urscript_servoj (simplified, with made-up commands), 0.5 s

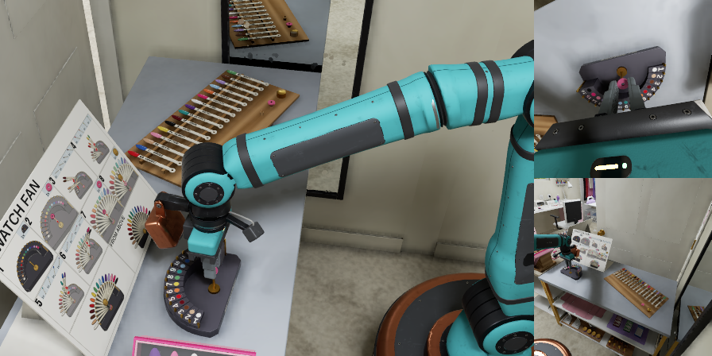R joints 2 4 107 0 69 18, 678 -17 847, 0 0 -100, 33 94 0, 18. Camera 697 738 1729, -11 -74 -66, -99 12 3
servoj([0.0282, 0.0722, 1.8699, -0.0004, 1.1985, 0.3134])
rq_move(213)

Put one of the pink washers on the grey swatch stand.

servoj([0.0308, 0.0722, 1.8816, -0.0004, 1.1869, 0.3108])
rq_move(231)
